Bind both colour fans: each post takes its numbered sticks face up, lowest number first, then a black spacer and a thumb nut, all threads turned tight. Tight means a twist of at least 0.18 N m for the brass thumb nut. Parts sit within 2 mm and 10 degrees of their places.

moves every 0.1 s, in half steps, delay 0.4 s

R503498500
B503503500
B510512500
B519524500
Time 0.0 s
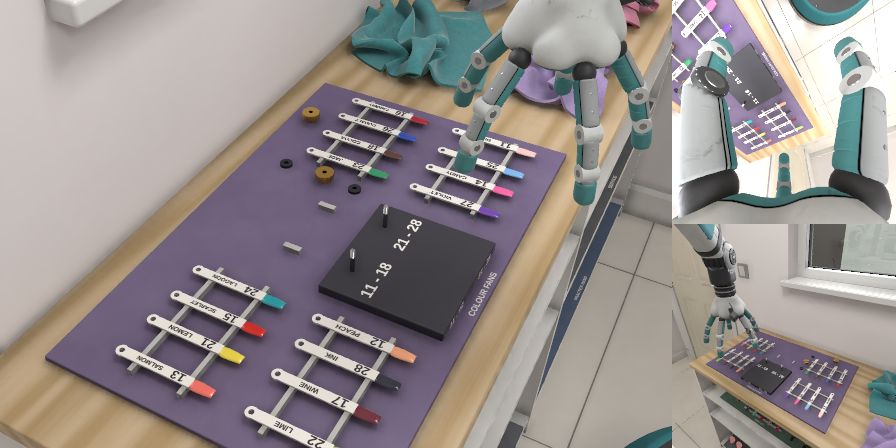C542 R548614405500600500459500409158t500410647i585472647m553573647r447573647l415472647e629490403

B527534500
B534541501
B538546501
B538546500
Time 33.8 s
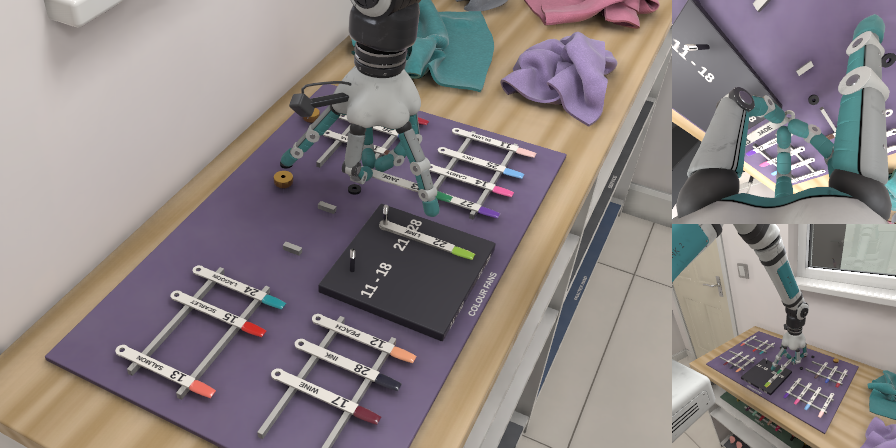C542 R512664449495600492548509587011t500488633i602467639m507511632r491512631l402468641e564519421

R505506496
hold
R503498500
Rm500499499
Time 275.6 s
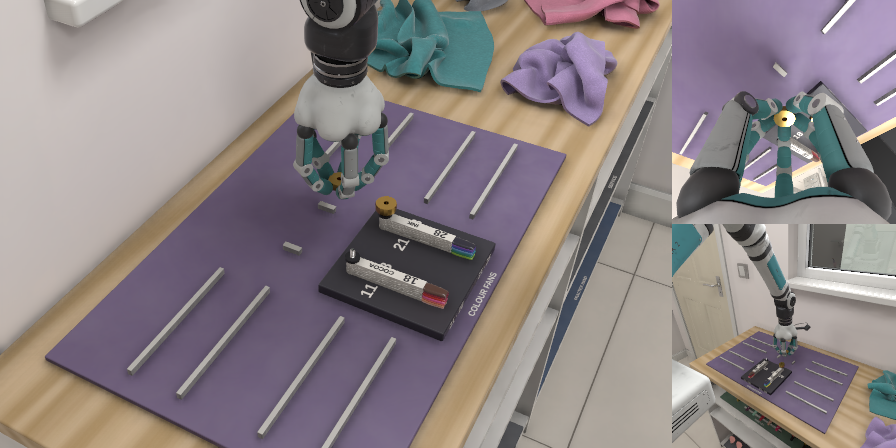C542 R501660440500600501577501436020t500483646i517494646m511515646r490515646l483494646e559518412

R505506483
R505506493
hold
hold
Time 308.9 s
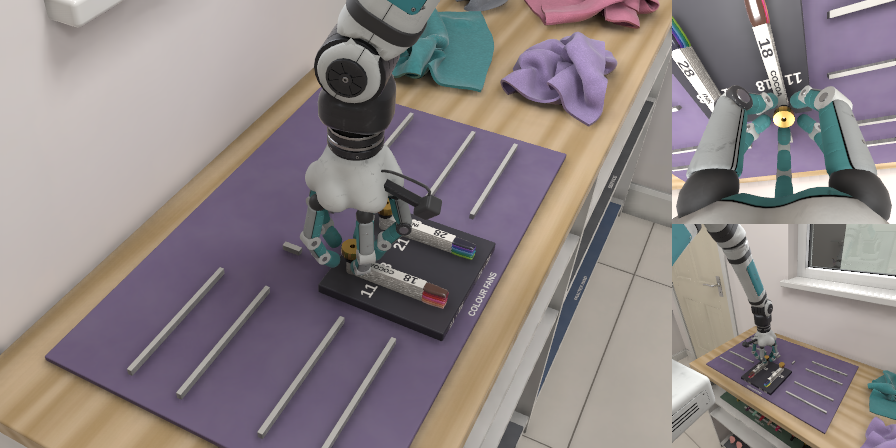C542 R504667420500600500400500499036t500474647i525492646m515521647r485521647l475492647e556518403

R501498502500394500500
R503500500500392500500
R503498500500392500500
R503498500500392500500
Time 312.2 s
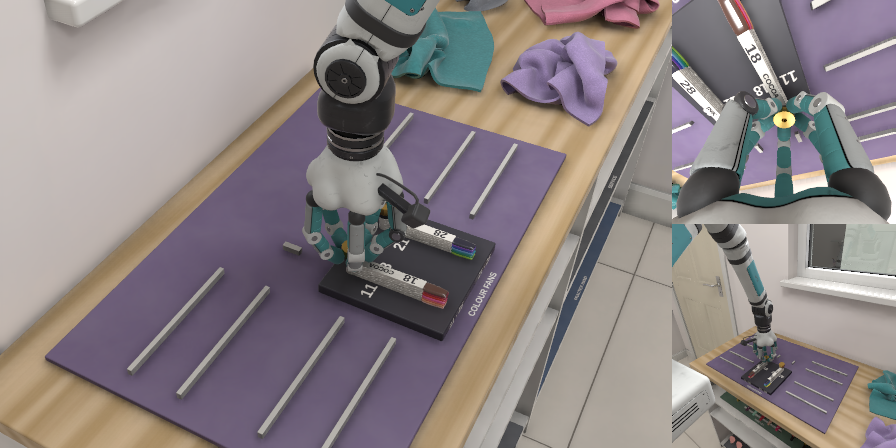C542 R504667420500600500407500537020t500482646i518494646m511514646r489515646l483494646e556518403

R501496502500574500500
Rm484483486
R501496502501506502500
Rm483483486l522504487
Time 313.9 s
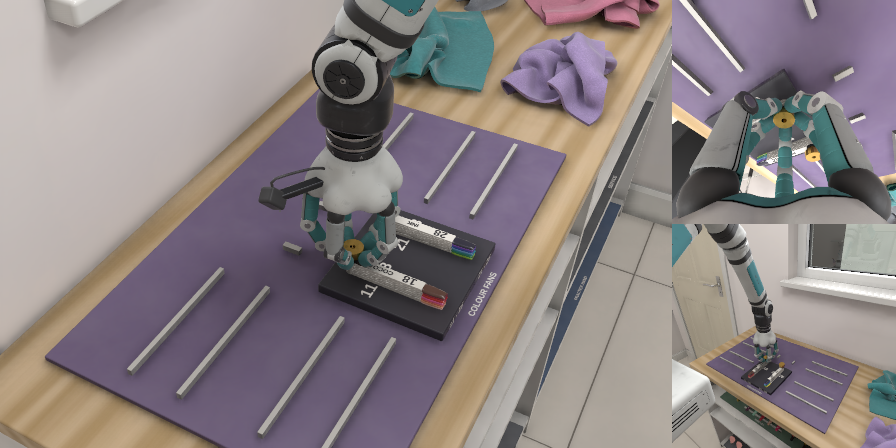C542 R504667420501600500542500591020t500482646i516492646m513513646r491516646l483496646e556518403

R501496502498568501500
R501496502498580501500
R501496502500574500500
R503496500500546500500i483512488m479487486r509480487l525497485
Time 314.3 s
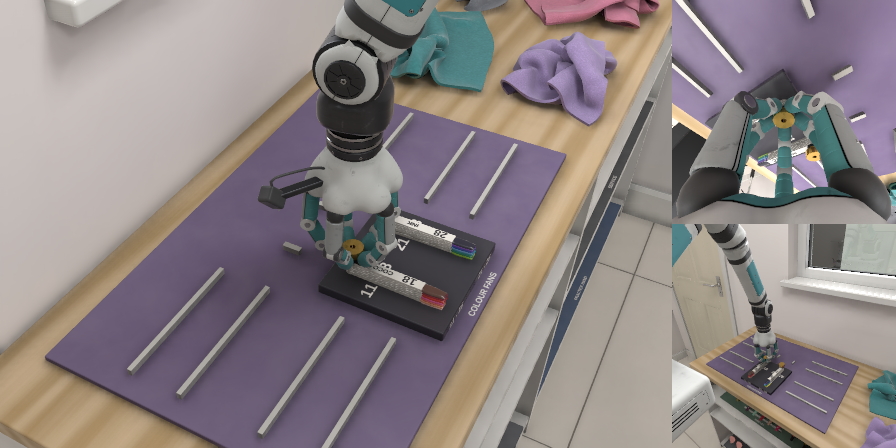C542 R504667420500600501546499589020t500482646i516493646m512513646r490515646l483495646e556518403

R503496500500518500500
Ri484513488m478488486r508479487l525496486
hold
hold
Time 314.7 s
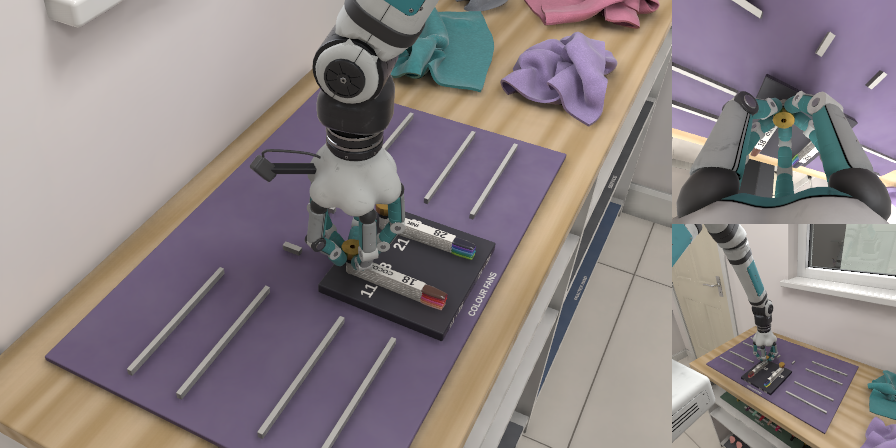C542 R504667420500600500584500554020t500482646i516493645m513513646r491516646l482496646e556518403

Ri484514488m477488486r507478487l525495485
hold
hold
R503494500500526500500
R503494500500544500500
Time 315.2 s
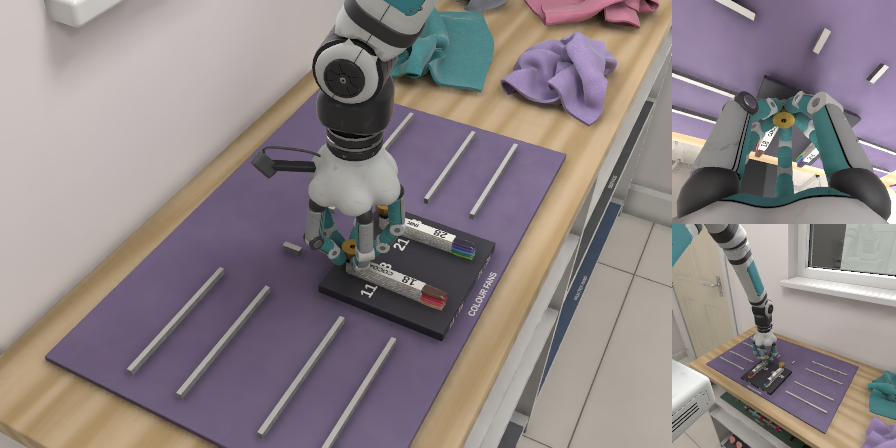C542 R504667420500600500585500552020t500482646i516493645m512513646r491516646l482496646e556518403

R503496500500534500500m477489485l526495485
hold
hold
hold
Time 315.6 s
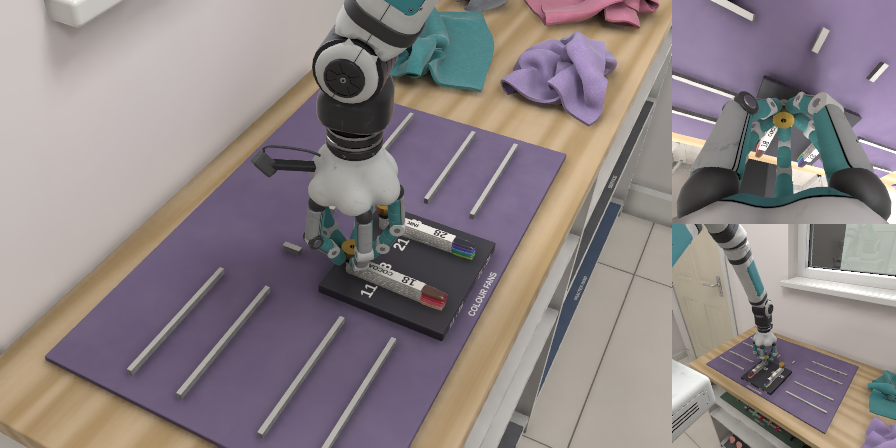C542 R504667420501600500588500547020t500482646i517494645m512513646r490515646l482495646e556518403

Rt500510495i489507493m487490491r506486492l517501491
Rt500502499i497502499m496498499r501497499l504500499
Rt500499500i501500500m501500500r500501500l499500500
Rm499501500
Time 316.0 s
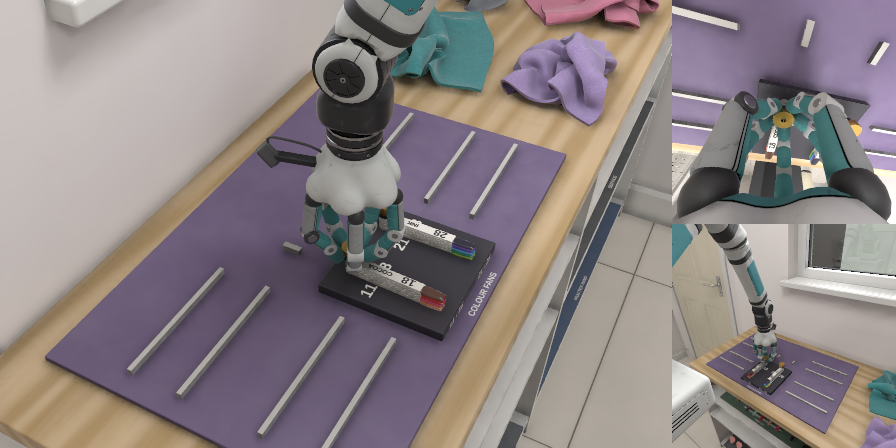C542 R504667420501600500594499534020t500482646i517494645m511514646r489515646l482494646e556518403

Rt500500499i501501499m499502499r499500499l500498499
Rt500499499i501501499l500498499
Rt500497499i503500499m501504499r497502499l497498499
Rt500492500i508498500m504508499r495506500l492497500
Rm504507500l493498501
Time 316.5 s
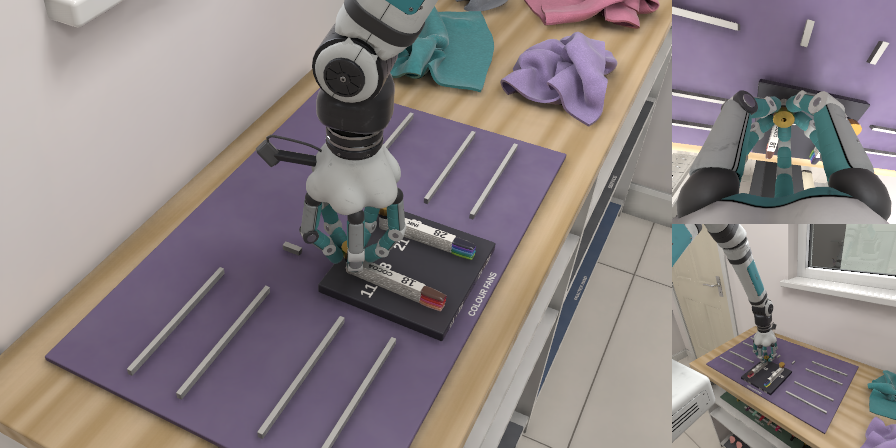C542 R504667420501600500594499534024t500480647i519493646m513515647r489517647l480495647e556518403

hold
Ri502499501m501501500
hold
hold
hold
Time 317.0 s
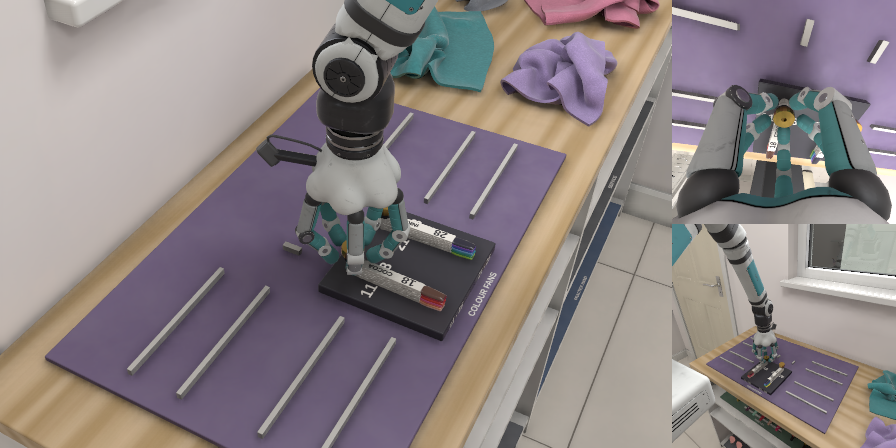C542 R504667420501600500594499533036t500473646i524492645m516521646r485521646l475492646e556518403

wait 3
R503482500500484500500t500497500i503499500m502503500r498503500l497499499
R507466497500468500500t500493500i506498500m504506500r496506500l494498499
R524468486501452502500t500491500i509497500m506508500r495508500l491497499
R547484473500444500500l493498500
R562500463500440500500
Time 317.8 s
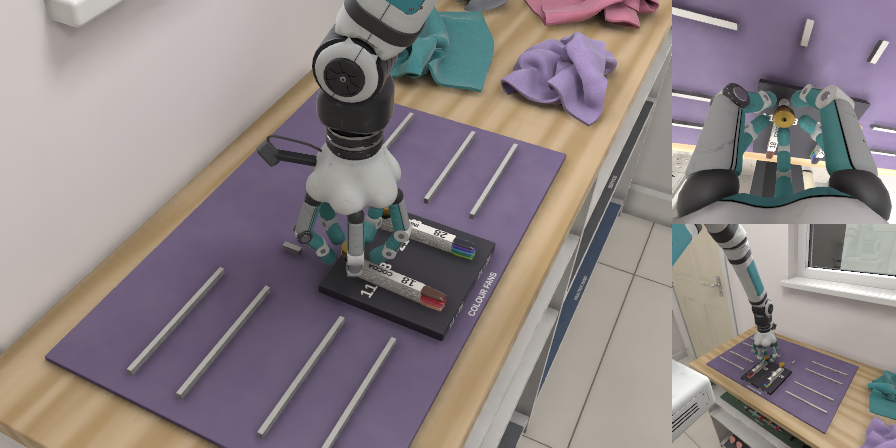C542 R504666420501600500593499537041t500471646i527491646m517523646r483523646l473491647e556517403

R566512460500442500500
R549530471500450500500
R524544486497460500500
R510544497497476500500
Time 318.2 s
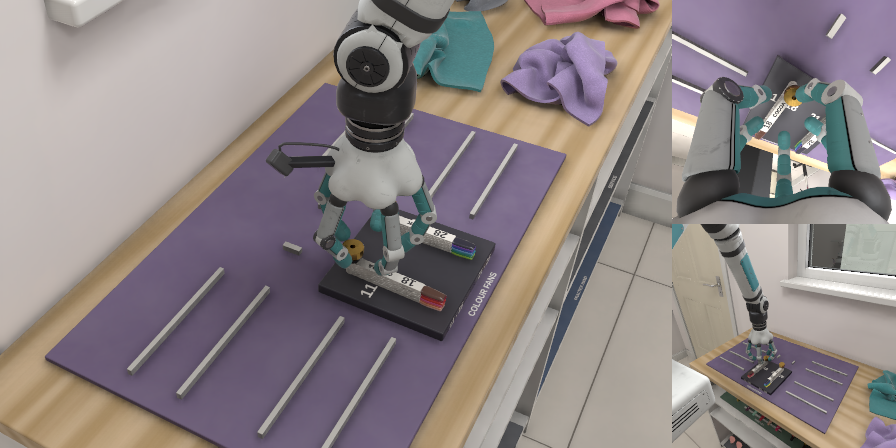C542 R511662416501600500576499566058t500463646i535489646m522530646r479530646l465489646e560512401

R504532502
R503516500
R503504500
hold
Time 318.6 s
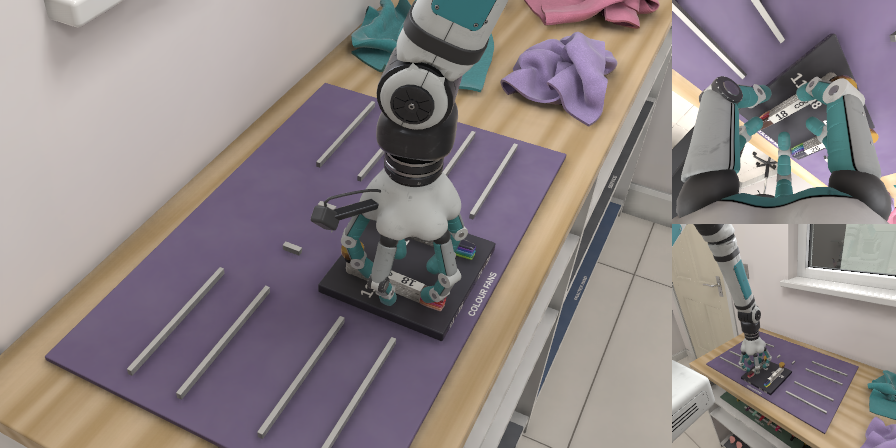C542 R519670411500600500548500588060t500462646i536488646m523531646r478531646l465488646e558514400

Rl499501500
Rt500501500i499501500r500499500l500501500
Rt500504500i495502500m498497500r502496500l504502500
Rt500508500i492503500m495494500r504493500l507503500
Rt500510500i490503500m494492500r506491500l510504500
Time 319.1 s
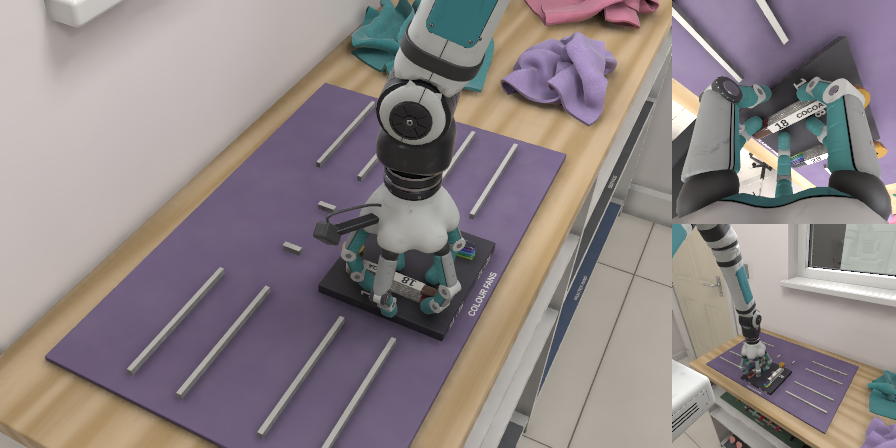C542 R519672411500600500548500588060t500462646i536488646m523531646r478531646l464488646e557516400

Rt500511500i489503500m494491500r507491500l511505500
Rt500504500i495502500m495492500r503497500l507503500
Rt500504500i495502499m497497500r503496500l506503499
Rt500501500m499500500r501499500l503503499
Rt500504499i493503497m498497498r504495498l506504497
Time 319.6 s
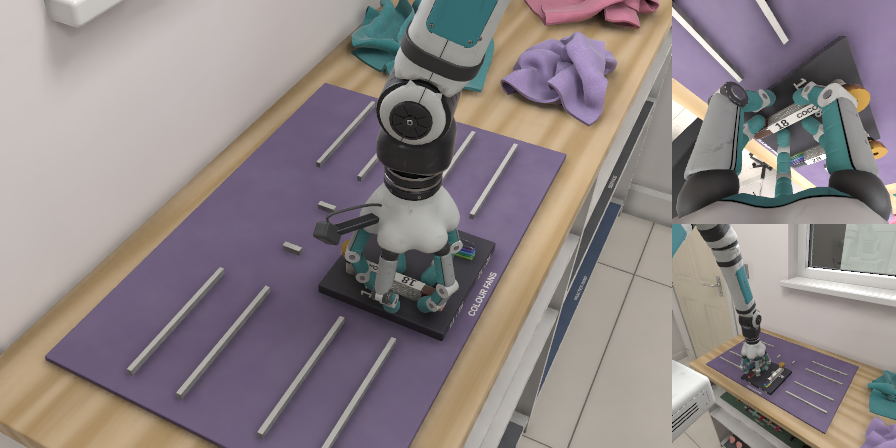C542 R519672411500600500548500588043t500471646i529490647m518525646r482524646l470489647e557516400

Rt500507497i488505495m495493496r506492495l511505495
Rt500508497i487506494m494491495r507490495l513506494
Rt500506497
Ri492505496m496493497
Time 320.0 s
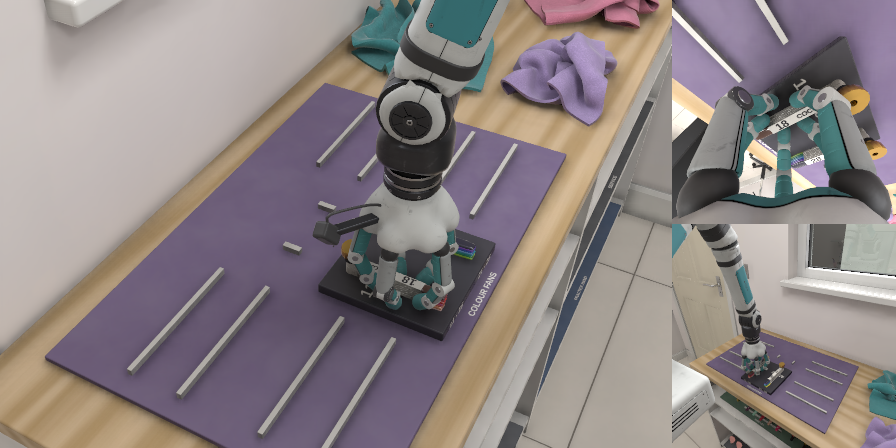C542 R519672411500600500548500588033t500476646i524491647m514520646r486520647l475490647e557516400

R503494500t500493503i506502502m502502503r497503502l494502503
R503490500i508502503m503503504r496504503l493502504
R503488500i509502503m503503503l492503503
R504488502r497502501l494504502
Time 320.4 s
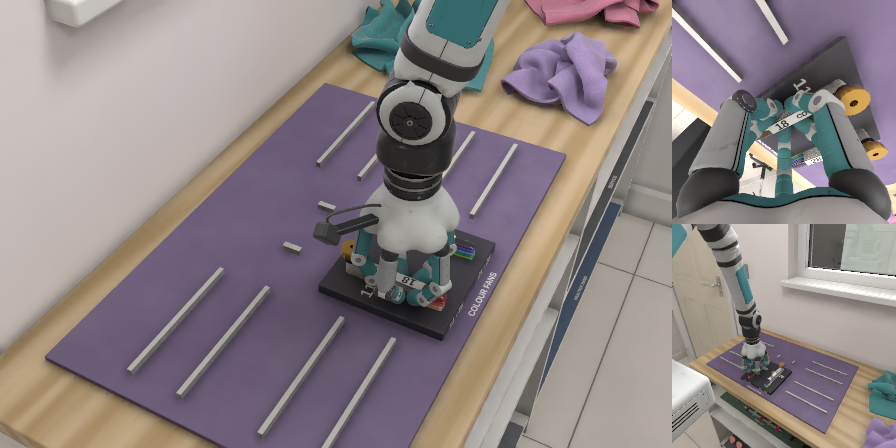C542 R519673411500600500548500588021t500484643i516492644m511517644r489516645l484491644e557516400

R504488502i504502501m500499499r500499500l495504501
R502486503i502503501
R501482502m499499499l498503500
R503480500i499503500r501499499l500503500
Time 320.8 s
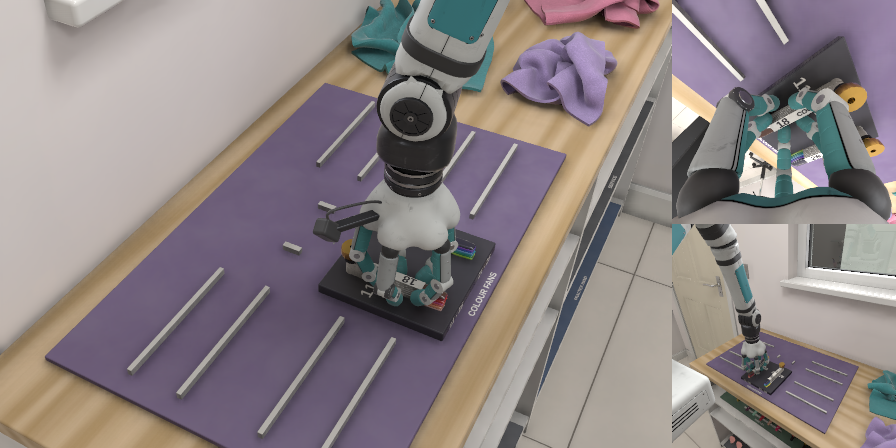C542 R519671411500600500548500588031t500477646i523492647m514520648r486520647l478491647e557515400

Ri498503499l501502499
R501494502i497501499l503500499
Ri497501498l503498499
Ri496500498
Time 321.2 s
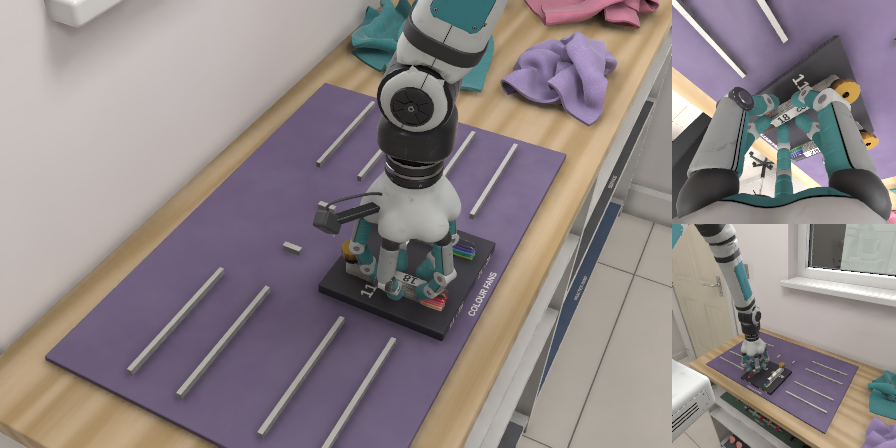C542 R519668411500600500548500588031t500477646i526493648m514519647r486519647l474494648e559513400

R503496500t500498500i500499499m501501500r499502500l500498499
R503478500t500495501i504497500m503504500r497505500l496498500
R503454500t500491500i508496500m505507500r495507500l492497500
R503424498t500490500i511496500m507509500r494509500l490497500
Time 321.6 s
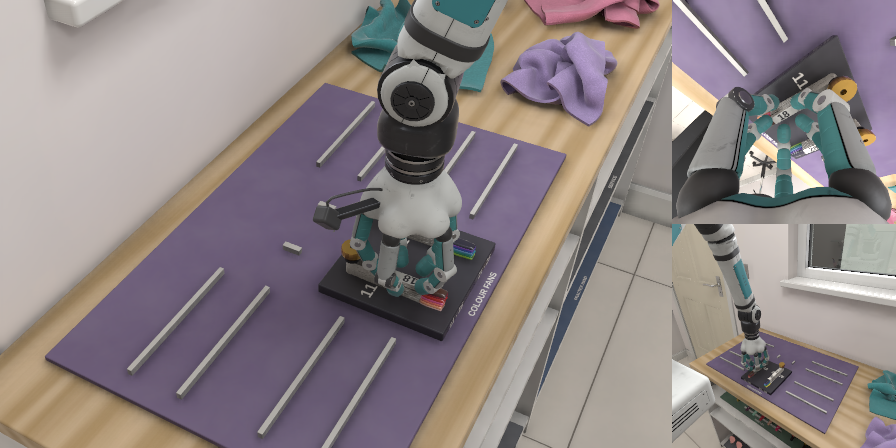C542 R519667411500600500548500588030t500477646i523494647m514519647r486519647l477494647e560512399

R505406491t500489500i512496500m507510500r493509500l489496500
R510402474t500489500i512496500m507510500r493510500l488496500
R517410453t500489500i511496500m507510500r493510500l488496500
R520422433t500490500i510497500m506508500r494509500l490497500
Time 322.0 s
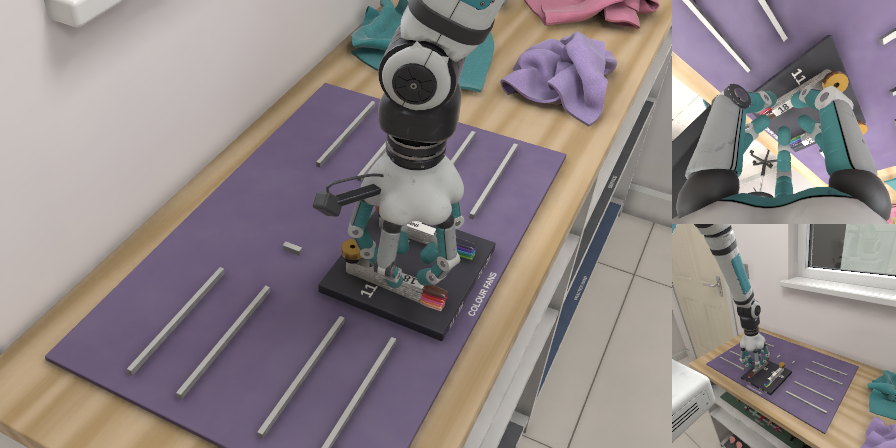C542 R519661411500600500548500588042t500470647i527491646m517523647r483524646l473491647e563509399

R523436423
R523452430t500497500
R520464445r499501500
R514474463
